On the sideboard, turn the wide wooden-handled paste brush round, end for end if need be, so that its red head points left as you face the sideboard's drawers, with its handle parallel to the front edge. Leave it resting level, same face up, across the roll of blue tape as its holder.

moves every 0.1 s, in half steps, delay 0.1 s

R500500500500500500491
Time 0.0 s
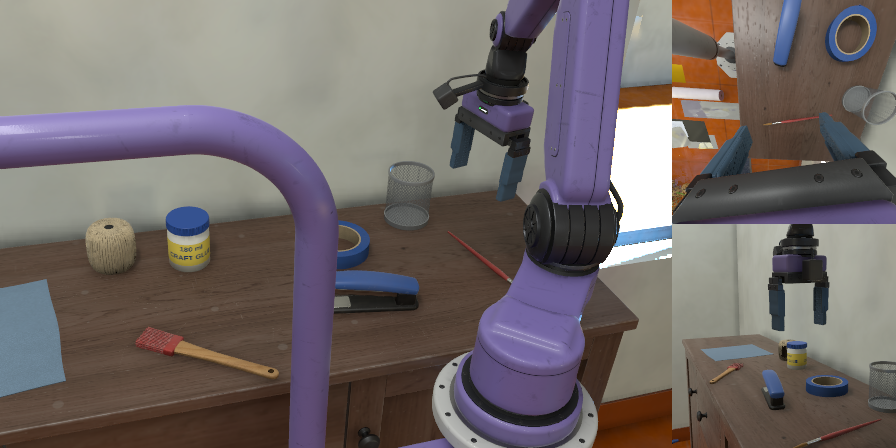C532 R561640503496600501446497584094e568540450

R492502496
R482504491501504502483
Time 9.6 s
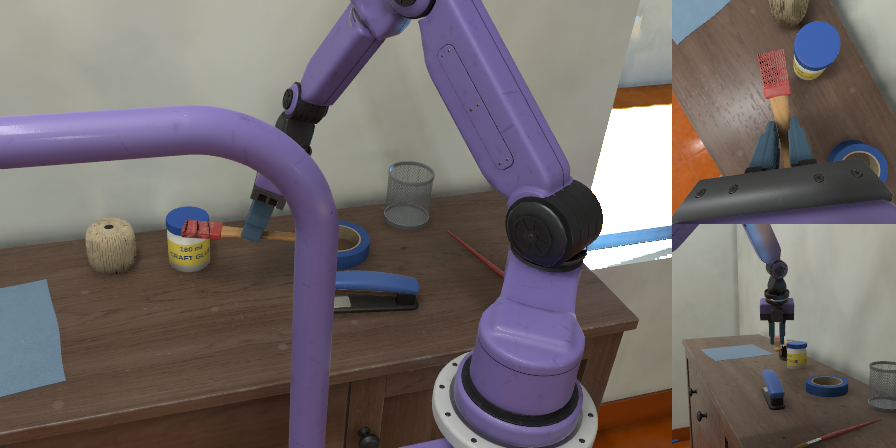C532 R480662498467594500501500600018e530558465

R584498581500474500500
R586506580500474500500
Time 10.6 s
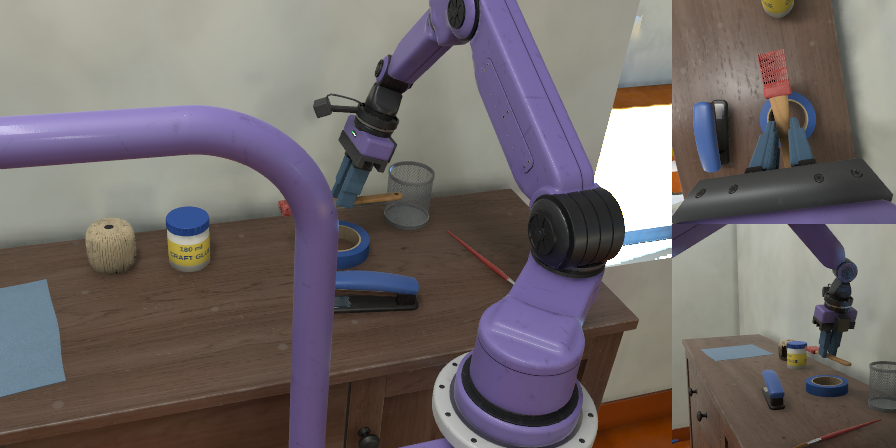C532 R511665527469595490469500595018e548570483

hold
R499500498
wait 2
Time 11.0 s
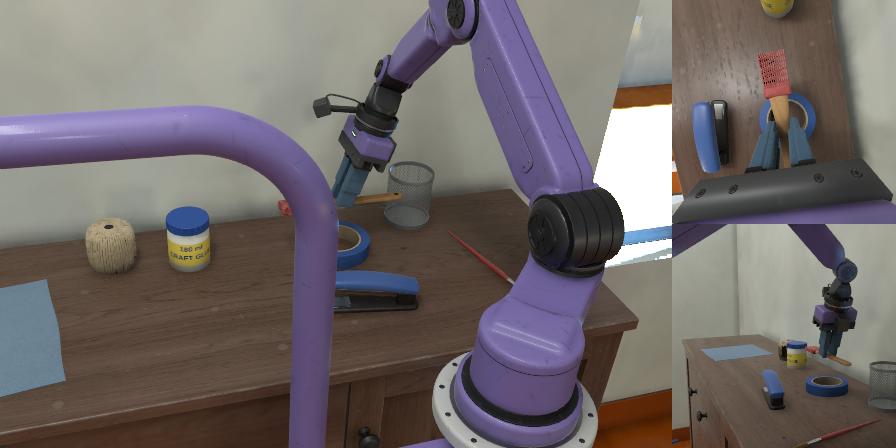C532 R511665527469595490469500595018e548570483

hold
R498514501
R499532503
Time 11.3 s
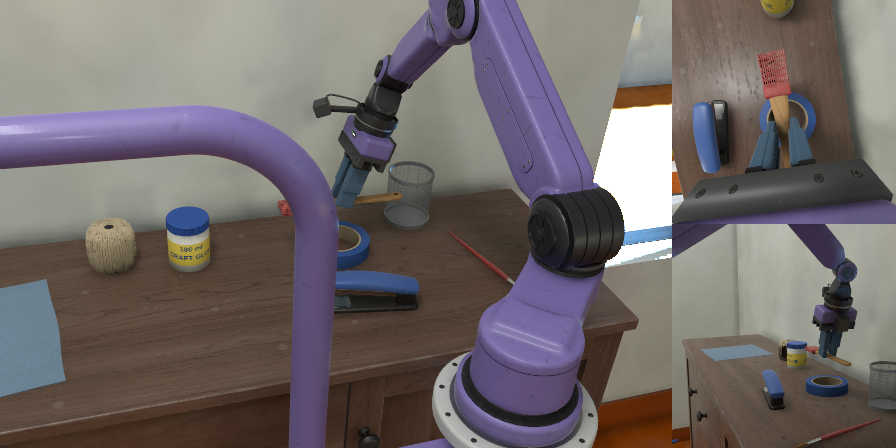C532 R511666527469595490469500595018e548570483

R501548502501498502500
R501554502
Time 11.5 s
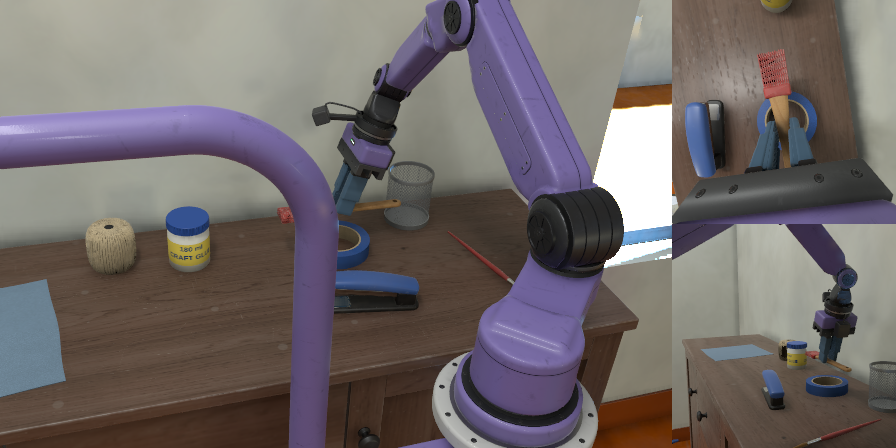C532 R511670527469594490469500595018e548572484

R501550502
R500540500
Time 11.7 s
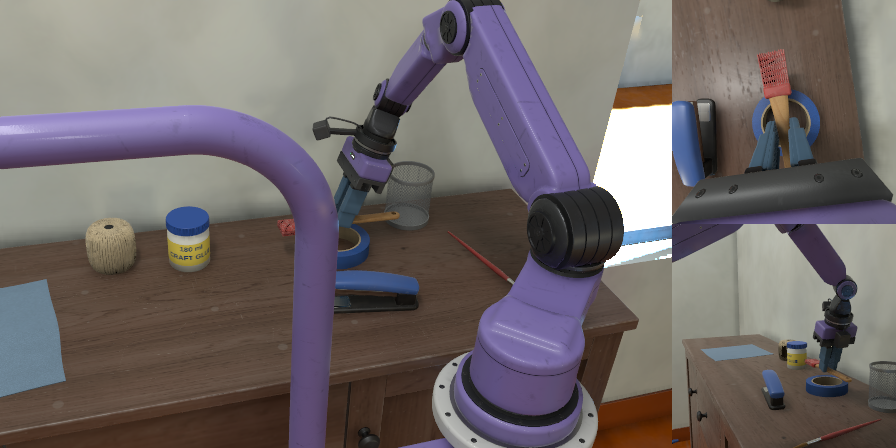C532 R511676527468594490468500595018e547576486

R500526500
R500516500
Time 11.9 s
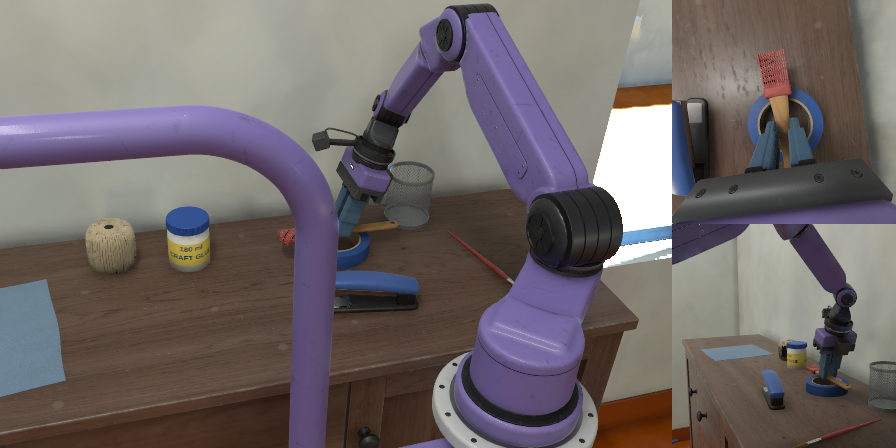C532 R511680527469594490468500595018e546579487

hold
R500502500
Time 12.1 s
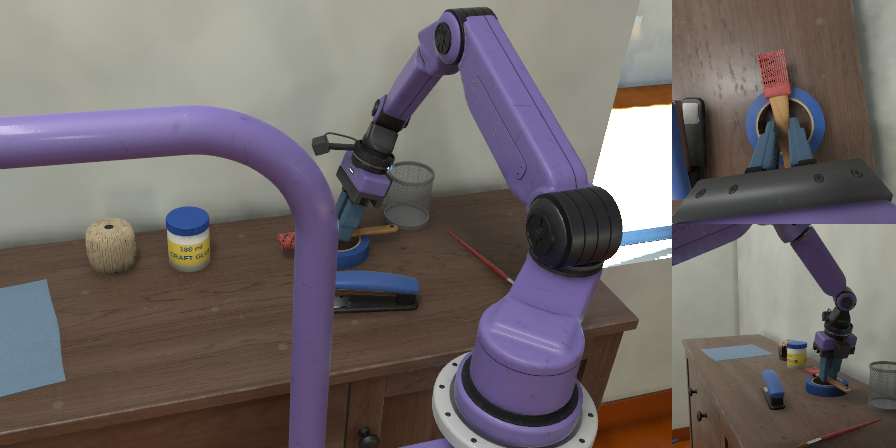C532 R511682527468594490469500595018e546580488

hold
hold
R500500500500500500525
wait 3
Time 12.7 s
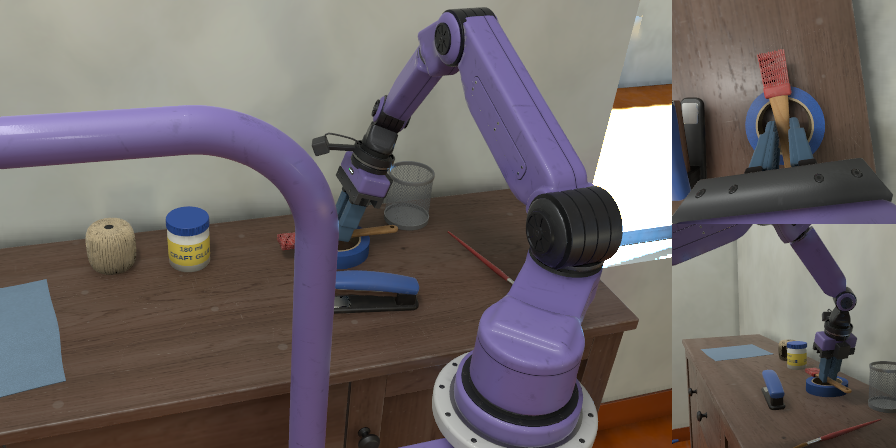C532 R511682527468594490469500595018e546580488

hold
hold
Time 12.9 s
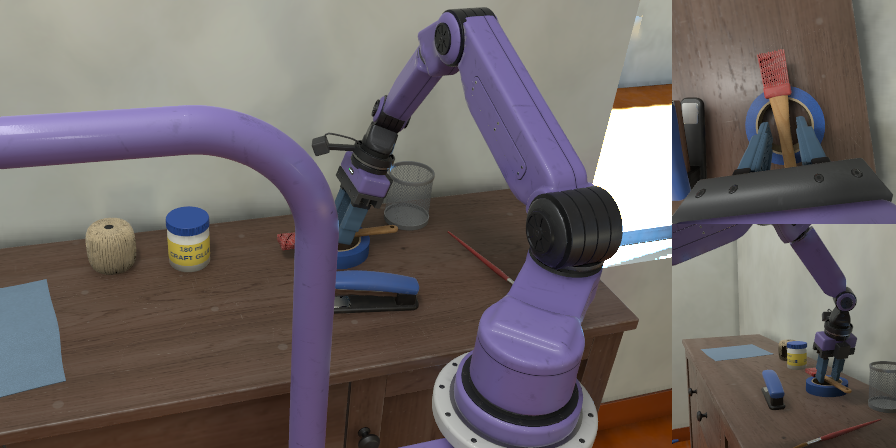C532 R511682527468594490469500595043e546580488

R500498500500500500540
R506486501500500500540
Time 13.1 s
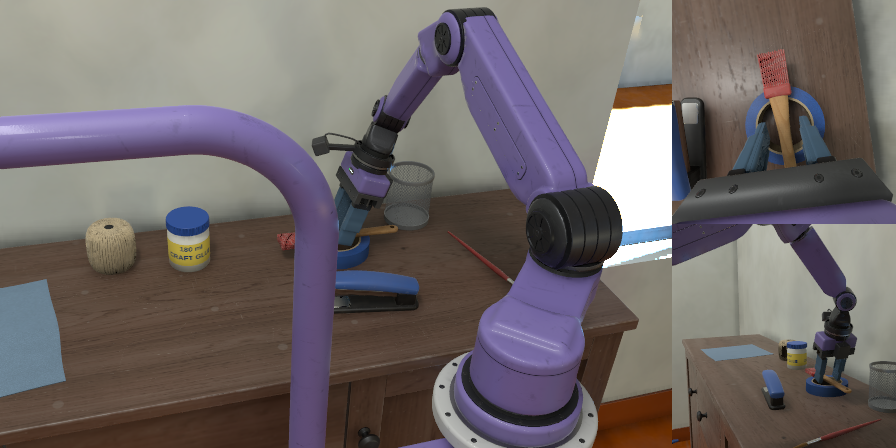C532 R511682527468594490469500595043e546580488

R510470500500500500521
R521446495
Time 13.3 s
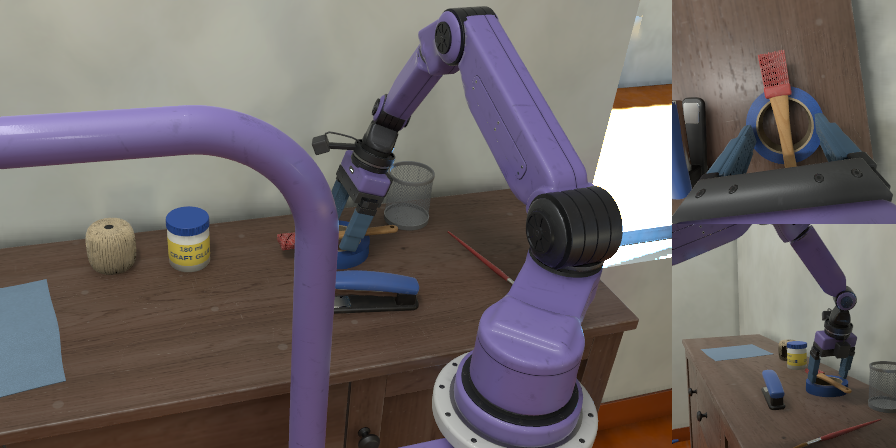C532 R511680527468594490468500595083e547580488

R530426487
R536420475
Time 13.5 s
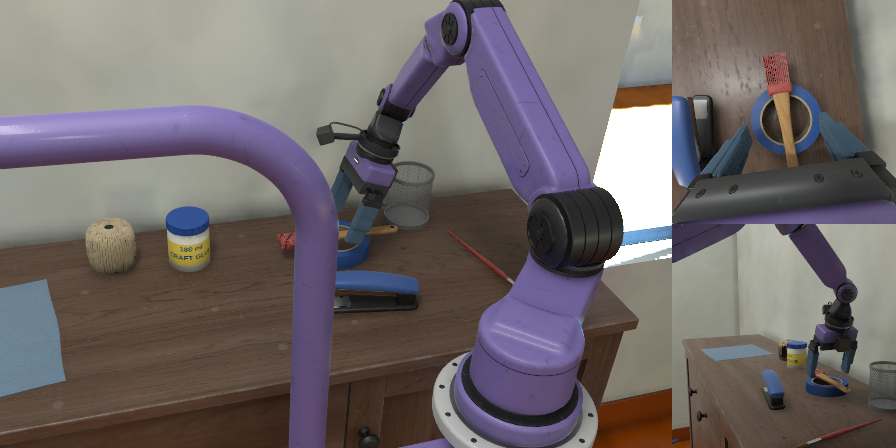C532 R514675527468594490469499595093e549575486

R536428464
R528448466
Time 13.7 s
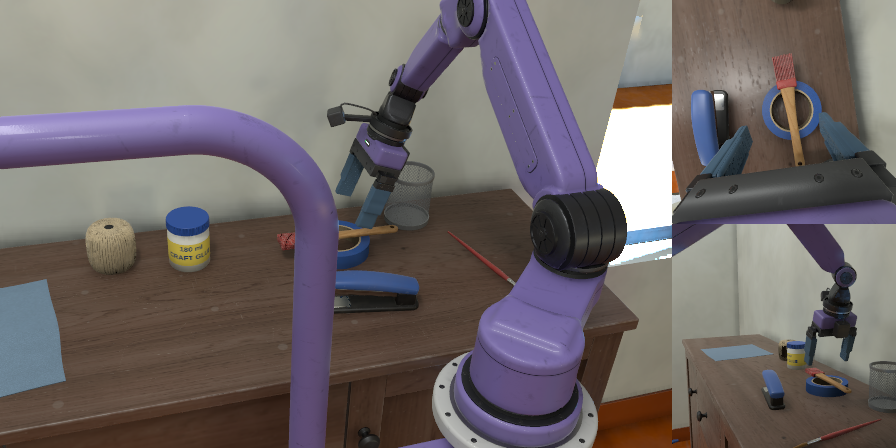C532 R518666524468594490469499595093e552568482

R517472476
R507488488
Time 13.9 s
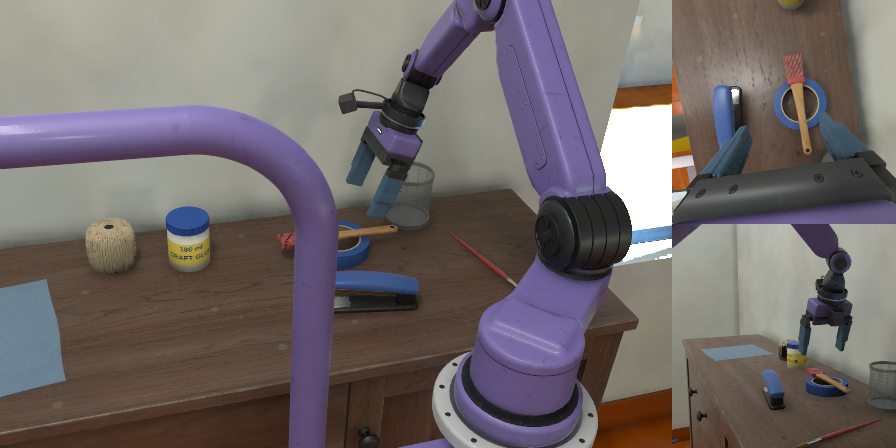C532 R521659521468594490469499595093e555562477

R502498496
hold
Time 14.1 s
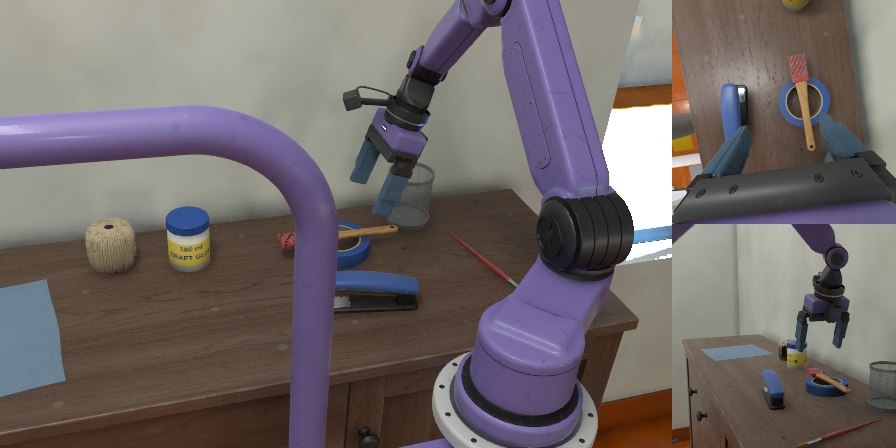C532 R522658519468594490469499595093e556560476

hold
hold
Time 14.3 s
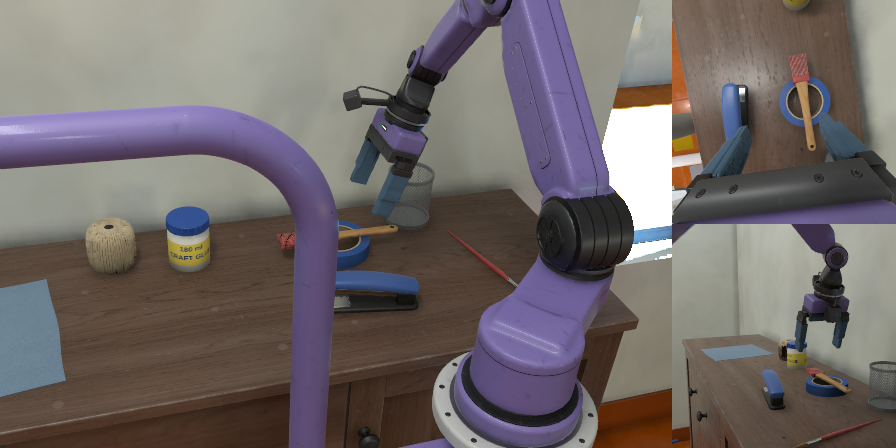C532 R522658519468594490469500595093e556561476

hold
hold
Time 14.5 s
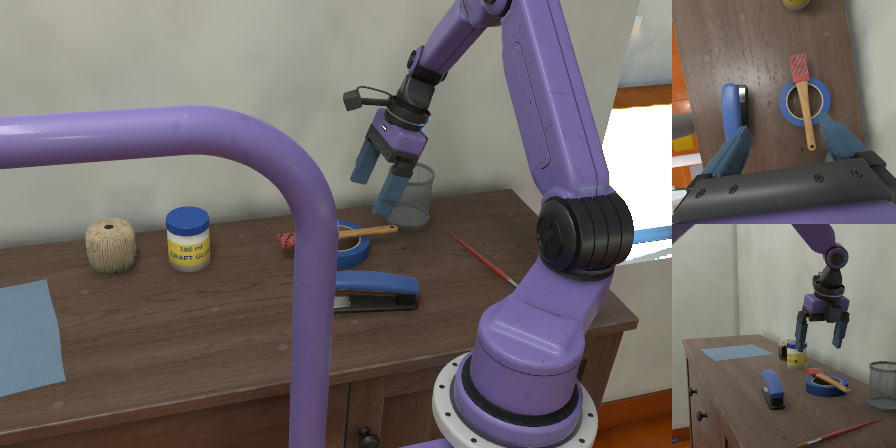C532 R522658519468594490469500595093e556561476

hold
hold
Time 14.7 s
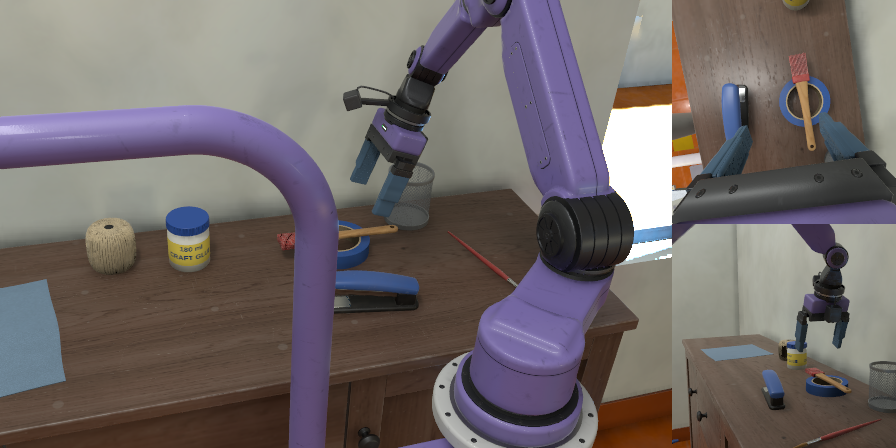C532 R522658519468594490469500595093e556561476

hold
hold
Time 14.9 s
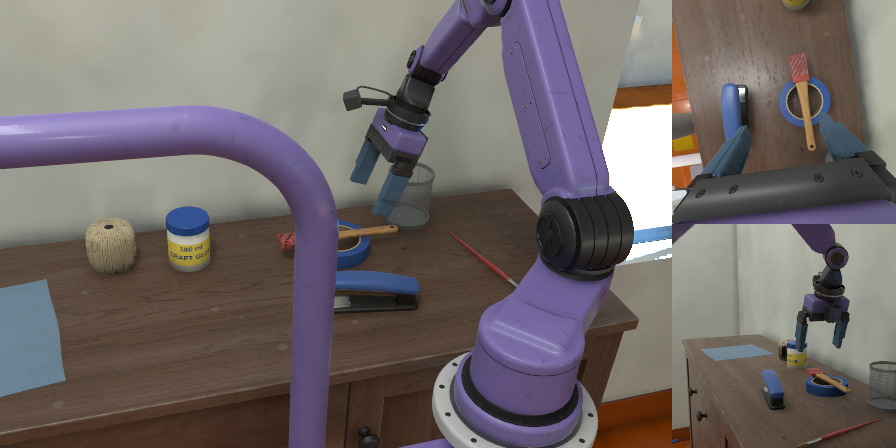C532 R522658519468594490469500595093e556561476

done
